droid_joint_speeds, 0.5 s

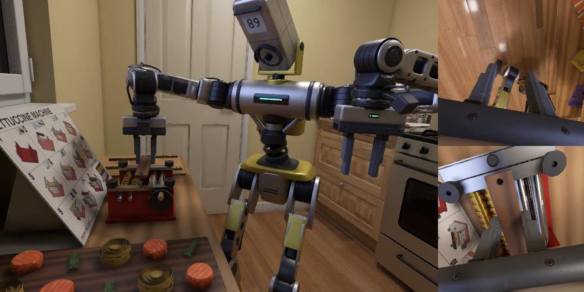R joints 109 58 -108 109 99 -85 14, 418 -258 133, 0 0 -100, -58 81 0, 29. L joints 106 62 -91 111 -78 99 -112, 401 270 198, 0 0 -100, 31 -95 0, 40. Torso joints 338. Base. Camera 969 240 341, -88 -43 -22, -45 89 5

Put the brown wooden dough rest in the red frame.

[-0.01, 0.00, 0.00, 0.01, -0.01, 0.01, -0.01, 1.00, 0.00, 0.00, 0.00, 0.00, 0.00, 0.00, 0.00, 0.63, 0.000, 0.000, 0.000, 0.000]
